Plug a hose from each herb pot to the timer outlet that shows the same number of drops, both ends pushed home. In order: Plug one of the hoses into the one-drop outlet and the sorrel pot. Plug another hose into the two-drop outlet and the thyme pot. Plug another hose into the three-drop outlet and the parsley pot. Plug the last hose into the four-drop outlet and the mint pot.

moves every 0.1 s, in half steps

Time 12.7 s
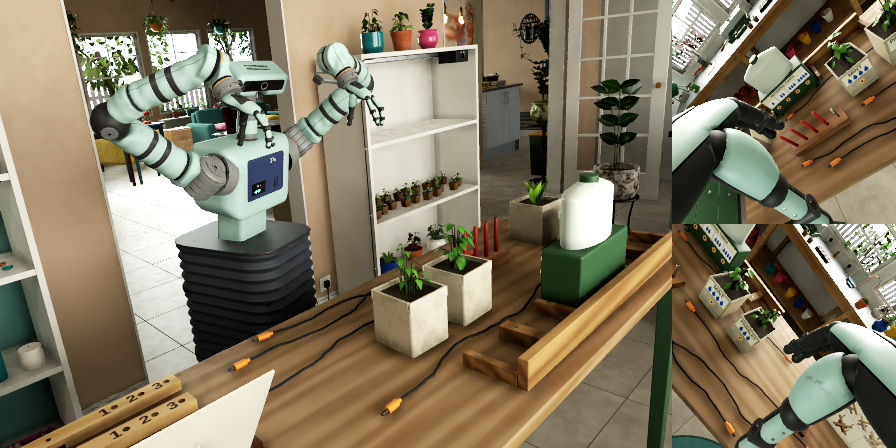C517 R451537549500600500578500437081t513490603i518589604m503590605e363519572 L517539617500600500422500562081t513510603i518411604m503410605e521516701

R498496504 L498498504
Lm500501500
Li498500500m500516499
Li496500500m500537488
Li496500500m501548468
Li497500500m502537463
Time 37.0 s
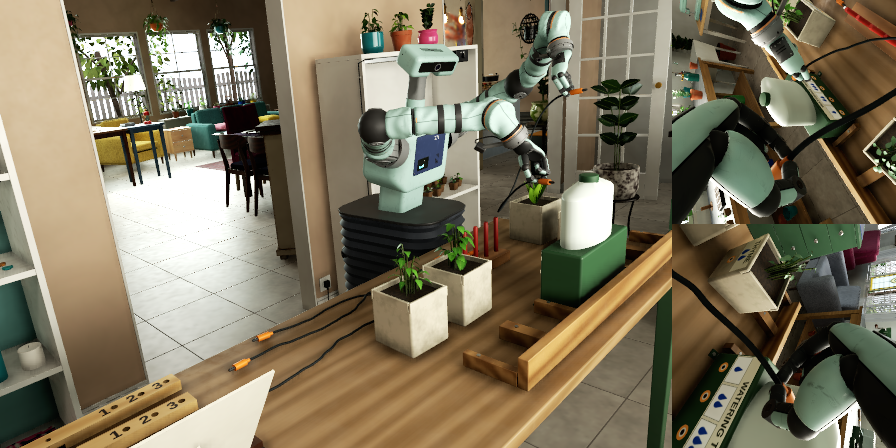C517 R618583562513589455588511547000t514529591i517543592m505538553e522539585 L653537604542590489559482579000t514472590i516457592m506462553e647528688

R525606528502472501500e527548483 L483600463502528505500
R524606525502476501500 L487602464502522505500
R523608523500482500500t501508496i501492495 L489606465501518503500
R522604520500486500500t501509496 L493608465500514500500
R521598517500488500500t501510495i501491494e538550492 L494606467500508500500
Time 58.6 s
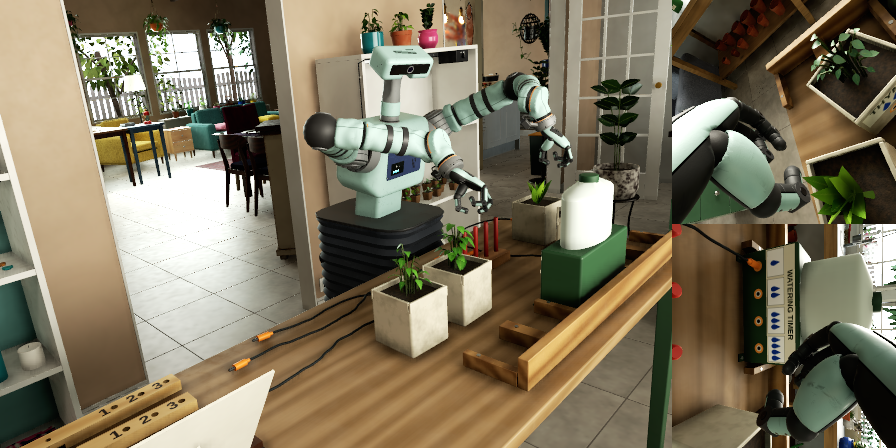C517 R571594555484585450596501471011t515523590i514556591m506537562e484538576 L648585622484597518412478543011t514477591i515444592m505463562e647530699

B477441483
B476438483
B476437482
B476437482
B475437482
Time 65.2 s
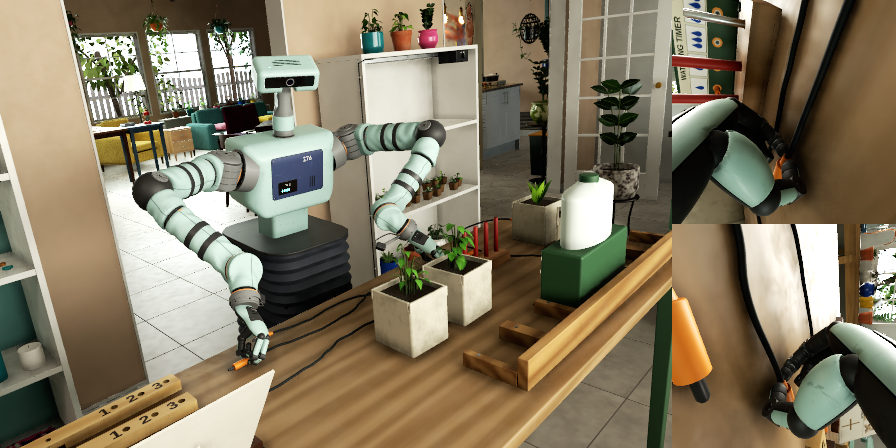C517 R440640487461584463569500428000t515530590i516546591m506537562e388559549 L559640600539584538430500571000t514471590i516454591m506463562e566555641

Li501506497
Rm500500497 Lt501492497i501507497m500500497
Rm500500497 Lm500500497
hold
Rm500500497 Lm500500497
hold
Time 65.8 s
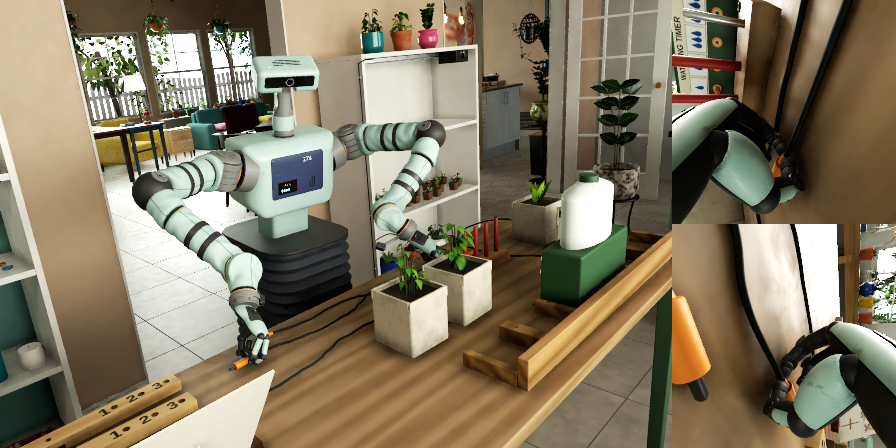C517 R440640486461584463569500428000t515531590i517546591m506537556e388559549 L559640600539584538430500571000t514469590i516454591m506463556e566556641

R501496503
R500476504m500500498 L501494503i501508497m500500498
R500452504t501506497i500493497m500500498 L499488502
R500420504t501503499i499496499m500500498e487456510 L500480500i501507497m500500498
R500396506i499497499m500501499 L500472500t501495498i501504498m500499498
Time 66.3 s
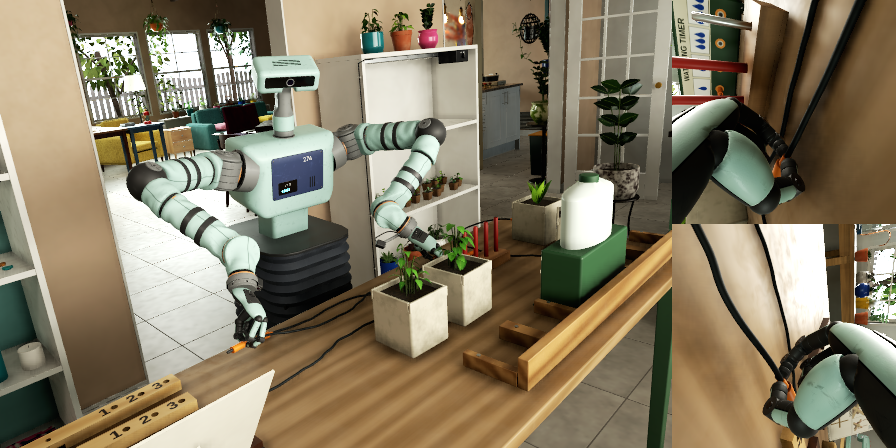C517 R440628487461584462569500428000t515531590i517546591m506537554e386553551 L559638599539584538430500571000t514469590i516454591m506463554e566554642

R502380510i499496498 L498464499t501496498m500499499
R507374509t501505498i500495498 L498458495
R509372510t501506497i501494497 L499454493500502500500m500500501
R512372512500496500500t501507497i501493497 L497448492499506502500
R518374514499490502500t501508496i501492496m500500499 L497442492499510502500
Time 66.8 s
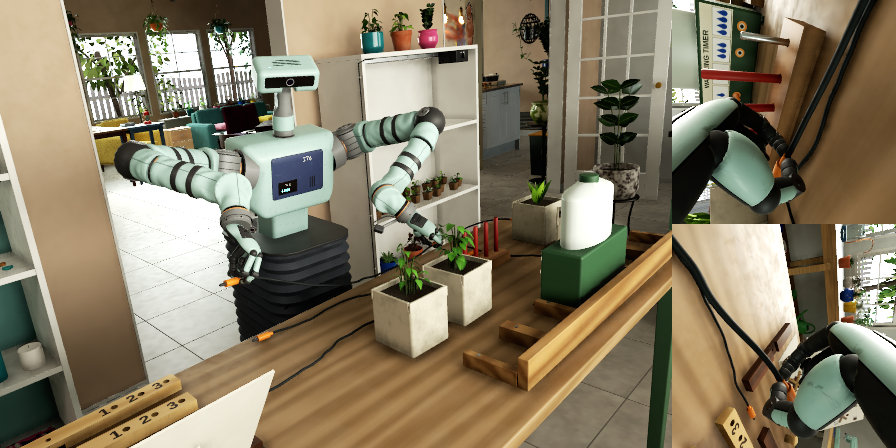C517 R443594489462584461571500430000t515530590i516545592m506538553e379541557 L558626597540584536432500574000t515470590i516454592m506462554e566546644

R523374518501486503500t501509496i501492495 L495438491499514502500
R526374522503482503500t501508496i501493496e507466509 L496432490498516504500
R529376523503476503500t501507497i501494497e512466507 L495426487498518504500
R537380526504472502500t501504498i501496498e516470504 L495420485498520504500
R540382528504468502500t501505498 L494412482498524504500
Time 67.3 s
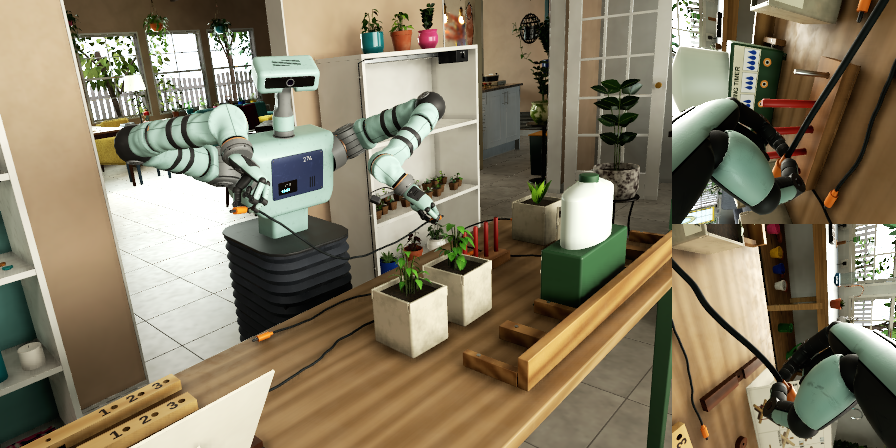C517 R451560495469584456585503447000t514530590i516545592m506538552e380532560 L557606592543586528446499584000t515470590i516454592m506462554e569536652

R548386531503460503500t501506497i501495497 L492406482498526506500
R555392534503456503500t501507497i501494497 L491402481500530506500
R561400536505452504500t501508496i501493496 L490398478500532506500
R564412540505450504500t501509496i501492496 L490398476498534506500t501495498
R564428540503452503500i502492495 L492402477498534506500t501496498
